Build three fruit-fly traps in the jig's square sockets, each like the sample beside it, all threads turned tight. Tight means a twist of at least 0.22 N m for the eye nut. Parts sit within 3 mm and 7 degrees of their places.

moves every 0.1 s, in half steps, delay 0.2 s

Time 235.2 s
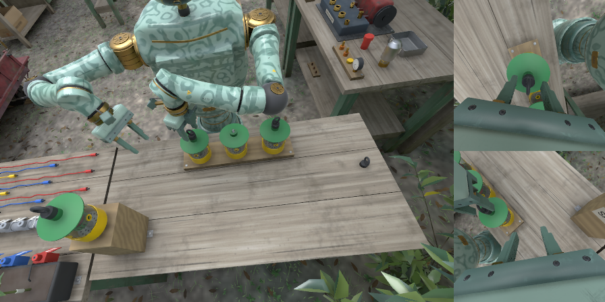C560 R415634337543588481459501409046e329605381 L449646355500600500545500589049e518613356

hold
hold
hold
L502498502500456500500
L502498502500414500500e510470499
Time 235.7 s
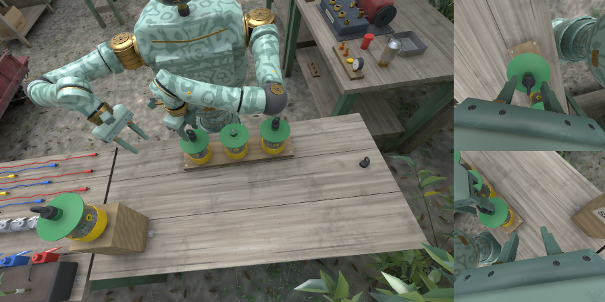C560 R415634337543588481459501409046e329605380 L449646355500600500546500589049e518613356

L500500500500396500500
L500500500500394500500
L500498500500394500500
L500498500500394500500
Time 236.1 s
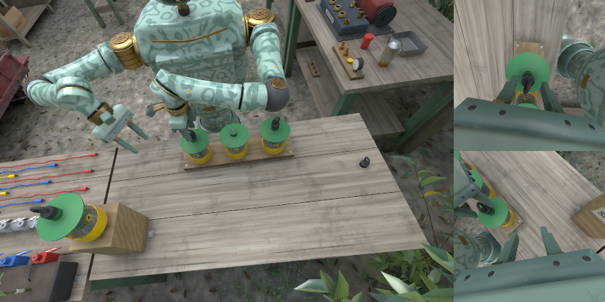C560 R415633337543588481459501409046e329605381 L449646355500600500498500600049e519608356

L500498500500396500500
L502500500500396500500
L502500502500396500500
L500498502500396500500
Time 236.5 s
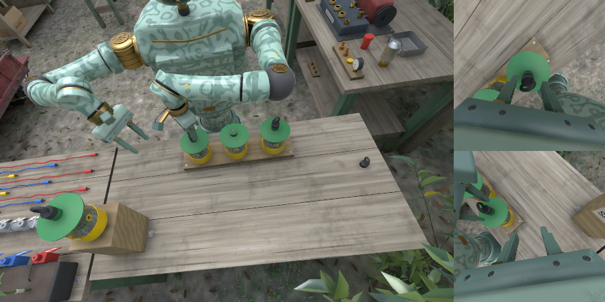C560 R415634337543588481459501409046e329605381 L449646355500600500428500569049e521597357

L500498500500394500500
L500498500500396500500
L500498500500396500500
L502498502500394500500
